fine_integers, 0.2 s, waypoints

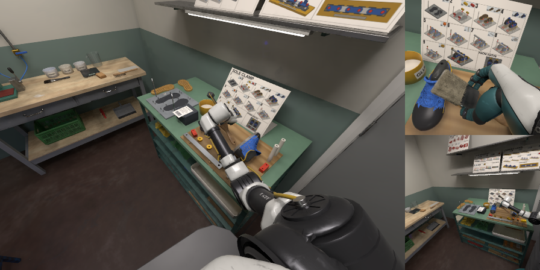R 562 -462 134, 46 -1 -89, 2 -100 2, 45, tips 16 14 125, 24 73 126, 7 74 125, -10 43 56, -22 42 51. Base. Head -30 45. Camera 65 -45 670, 61 -35 -71, -50 -87 0
56185,-46233,13436,30369,314,7390,4500,1568,1356,12453,2442,7325,12562,654,7388,12503,-1011,4305,5579,-2205,4201,5096,0,0,0,-5242,7845

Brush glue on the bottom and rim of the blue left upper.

56821,-43136,12436,29492,-9291,8577,3100,1729,4561,11715,2282,5820,12245,585,5829,11932,-1041,4245,5595,-2152,4162,5096,9,-6,1,-5223,7844
